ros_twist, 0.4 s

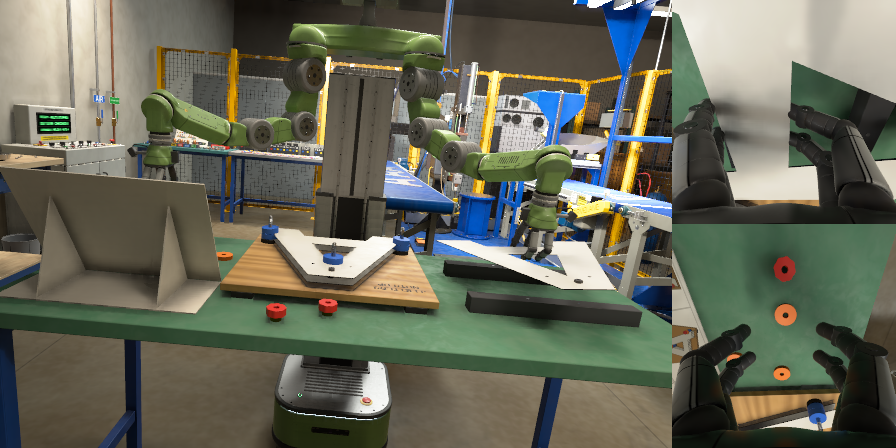R 416 -549 160, -1 0 -100, -100 0 1, 72, tips 18 -44 147, 18 44 147, -18 44 147, -18 -44 146. L 506 481 105, -13 0 -99, 99 1 -13, 69, tips 19 3 139, 18 -82 143, -18 -80 144, -18 2 140. Base. Camera 1656 -19 402, -98 -2 -21, -4 100 8

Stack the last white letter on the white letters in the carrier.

right_twist: {linear: {x: 0.000, y: 0.000, z: 0.000}, angular: {x: 0.00, y: 0.00, z: 0.00}}
right_gripper: {position: 0.073}
right_thumb: {thumb_x: 0.000, thumb_y: 0.000, thumb_z: 0.000}
right_index: {index_x: 0.000, index_y: 0.000, index_z: 0.000}
right_middle: {middle_x: 0.000, middle_y: 0.000, middle_z: 0.000}
right_ring: {ring_x: 0.000, ring_y: 0.000, ring_z: 0.000}
left_twist: {linear: {x: -0.003, y: -0.005, z: 0.003}, angular: {x: 0.00, y: 0.00, z: 0.00}}
left_gripper: {position: 0.054}
left_thumb: {thumb_x: 0.000, thumb_y: 0.000, thumb_z: 0.000}
left_index: {index_x: 0.000, index_y: 0.000, index_z: 0.000}
left_middle: {middle_x: 0.000, middle_y: 0.000, middle_z: 0.000}
left_ring: {ring_x: 0.000, ring_y: 0.000, ring_z: 0.000}
cmd_vel: {linear: {x: 0.000, y: 0.000}, angular: {z: 0.000}}
